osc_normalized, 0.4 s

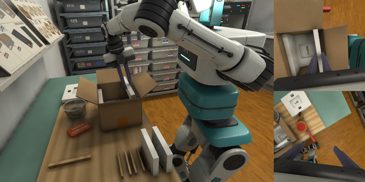R 329 -390 328, 0 0 -100, -50 -87 0, 128. L 393 -55 176, -20 -3 -98, -96 -16 21, 18. Base. Camera 401 631 488, -7 -89 -45, -100 9 -3

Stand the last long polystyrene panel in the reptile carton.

[0.000, 0.000, 0.000, 0.000, 0.000, 0.000, -1.00, -0.022, -0.008, -0.246, 0.000, 0.000, 0.000, 0.81, 0.000, 0.000, 0.000]
